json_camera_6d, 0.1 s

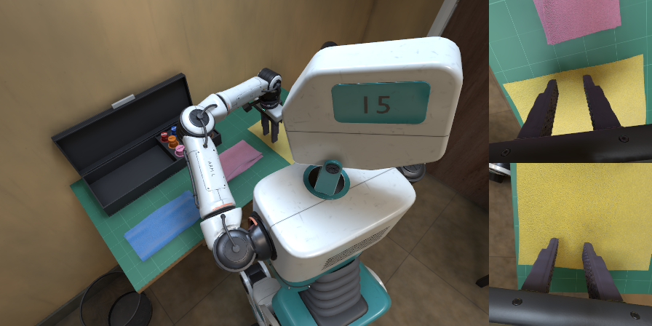R 260 -192 1159, -6 66 75, -58 -63 51, 36. L 97 -104 1101, 9 57 82, -60 -62 50, 38. Base. Camera 1646, -2 -61 -79
{"right": {"position": [0.260, -0.192, 1.159], "rotation": [-0.809, 0.408, -0.423, -0.584, -0.634, 0.507], "gripper": 0.036}, "left": {"position": [0.097, -0.104, 1.101], "rotation": [-0.796, 0.534, -0.285, -0.598, -0.625, 0.502], "gripper": 0.038}, "base": [0.000, 0.000, 0.000]}

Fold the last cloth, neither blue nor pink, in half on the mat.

{"right": {"position": [0.264, -0.207, 1.189], "rotation": [-0.768, 0.457, -0.449, -0.639, -0.601, 0.481], "gripper": 0.039}, "left": {"position": [0.105, -0.098, 1.119], "rotation": [-0.761, 0.568, -0.314, -0.643, -0.596, 0.481], "gripper": 0.038}, "base": [0.000, 0.000, 0.000]}
